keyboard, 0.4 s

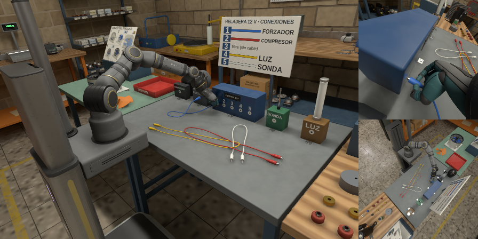R 139 536 1179, 18 91 39, 60 21 -77, 2, tips 13 28 91, 15 47 92, 6 38 53. Base. Camera 573, -4 46 89, 100 9 0

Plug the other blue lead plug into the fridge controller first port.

> d6 w5 e7 x2
